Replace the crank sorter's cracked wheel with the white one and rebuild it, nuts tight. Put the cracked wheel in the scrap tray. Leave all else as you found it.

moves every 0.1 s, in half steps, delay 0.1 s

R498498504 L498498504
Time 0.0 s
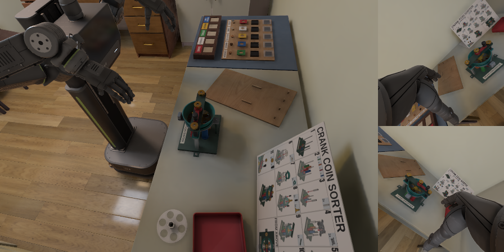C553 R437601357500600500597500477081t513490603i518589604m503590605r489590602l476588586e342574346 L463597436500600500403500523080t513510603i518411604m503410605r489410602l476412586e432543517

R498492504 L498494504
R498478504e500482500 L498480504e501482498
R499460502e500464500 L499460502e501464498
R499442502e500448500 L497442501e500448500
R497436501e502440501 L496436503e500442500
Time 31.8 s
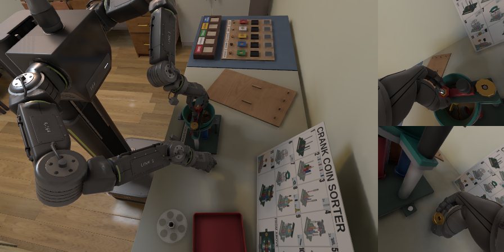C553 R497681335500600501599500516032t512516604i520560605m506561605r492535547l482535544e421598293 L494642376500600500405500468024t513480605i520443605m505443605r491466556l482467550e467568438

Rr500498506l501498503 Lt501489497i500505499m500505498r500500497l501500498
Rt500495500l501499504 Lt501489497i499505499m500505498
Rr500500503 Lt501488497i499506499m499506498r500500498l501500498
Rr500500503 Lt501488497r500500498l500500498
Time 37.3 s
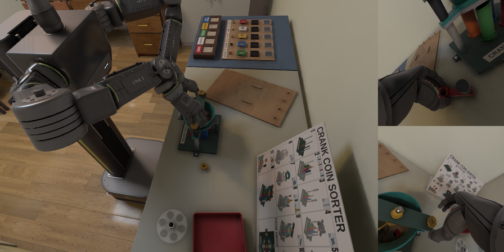C553 R491636356500600500586500449052t512507604i520572605m506571605r492534555l482533550e431567308 L485681424499600500400499510025t512480605i520443605m505443605r492465547l482465543e470593487

L499454497t500508500i500492500m500492500r500500502l500500501
L501440494t500513500i500487500m500487500r500501503l500501504
L502442492501508498500m500489500r500501506e495454506
L502448490501516498500e492460512
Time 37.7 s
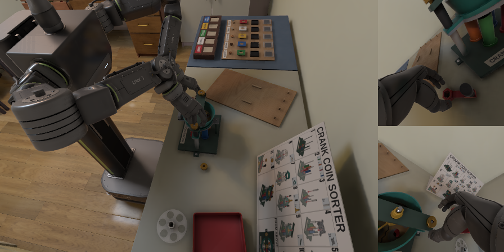C553 R491636356500600500586500449052t512507604i520572605m506571605r492534555l482533550e431566307 L485674423499600500400499510045t512489605i520432605m505432605r492465549l482466546e469588489

L504444486500528500500l500500501e485470526
L508432479500536500500r500500502l500500501e480480543
L512412475500544500500l500500501e475476544
L514402471500550500500r500501502l501501503
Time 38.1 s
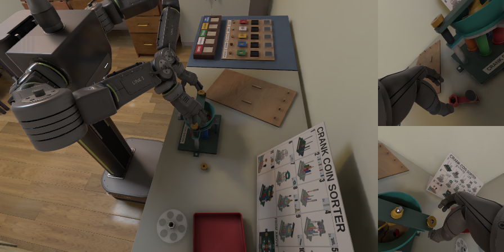C553 R491636356500600500586500449052t512507604i520572605m506571605r492534555l482533550e431566307 L487665421500600500403500524052t512493605i520428605m505428605r492466554l481466548e467583494

L515394467498552499500
L513394467498552499500r500500501l500500501
L512406470498546499500
L509422476498538499500e480448504
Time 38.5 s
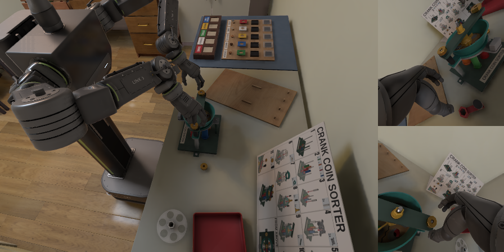C553 R491636356500600500586500449052t512507604i520572605m506571605r492534555l482533550e431566308 L489649416500600500413500550053t512494605i520428605m505428605r492466555l482467550e463575498

L508440479500530500500
L506452483500526500500l501500500
L506464483500524500500
L506474483500524500500
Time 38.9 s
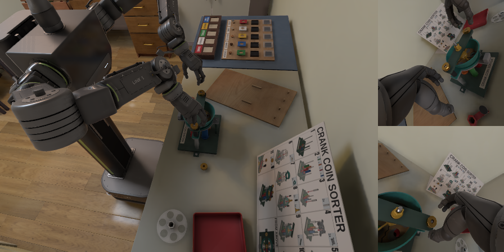C553 R491636356500600500586500449052t512507604i520572605m506571605r492534555l482533550e431566308 L491639412500600500423500564053t512494605i520428605m505428605r492466555l482467550e461569497

L507482481498528499500
L508490479498534499500
L509494476500542500500
L512496470500546500500
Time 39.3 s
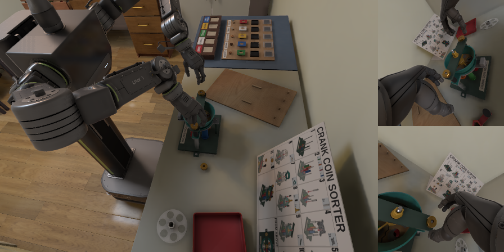C553 R491636356500600500586500449052t512507604i520572605m506571605r492534555l482533550e431566308 L492637409500600500434500575053t512494605i520428605m505428605r492466555l482467550e461568496

L515496467500550500500
L514494465498552499500
L514494465498554499500
L513494467498554499500
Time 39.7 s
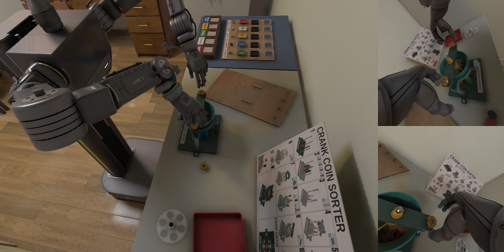C553 R491636356500600500586500449052t512507604i520572605m506571605r492534555l482533550e431566308 L494636404500600500456500590053t512494605i520428605m505428605r492466555l482467550e464570493

L513496467498554499500
L513496467498554499500
L510496469498548499500e525540465
L508496473500542500500
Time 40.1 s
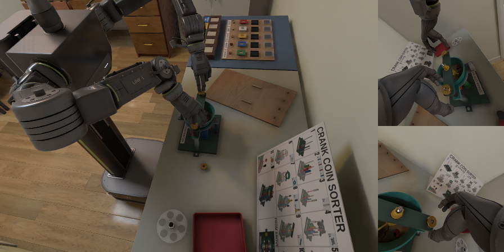C553 R491636356500600500586500449052t512507604i520572605m506571605r492534555l482533550e431566308 L497636399500600500484500599053t512494605i520428605m505428605r492466555l482467550e468577489

L506496483500530500500
L503498488500518500500
hold
L499498497498504499500
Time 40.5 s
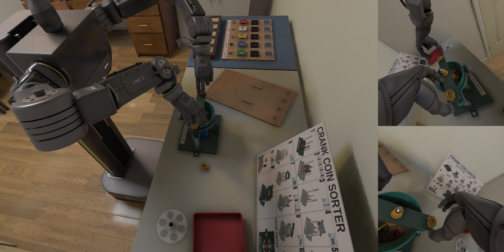C553 R491636356500600500586500449052t512507604i520572605m506571605r492534555l482533550e431566308 L498635396500600500500500600053t512494605i520428605m505428605r492466555l482467550e469580485

hold
L497498501
hold
hold
hold
